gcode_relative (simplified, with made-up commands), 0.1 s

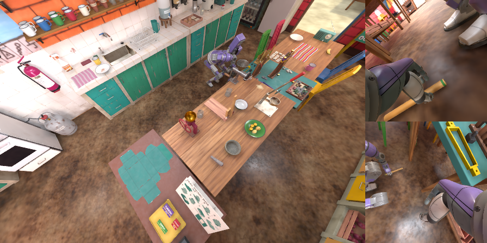R 402 -200 726, -40 -31 -87, 68 54 -50, 14, tips 15 26 124, 15 68 125, 6 44 74, -10 40 66. L 242 227 44, -1 0 -100, -21 98 0, 36, tips 15 -21 124, 21 -72 125, 4 -72 125, -12 -72 122. Base. Camera 1281 -1769 2131, -39 25 -89, 62 79 -5

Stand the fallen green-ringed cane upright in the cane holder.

T2 G91 G1 X0.9 Y0.0 Z-7.1 A0.0 B0.0 C0.0 S35.4
T2 M100 (thumb) 0.2 -1.3 0.0
T2 M100 (ring) 0.0 1.9 0.0
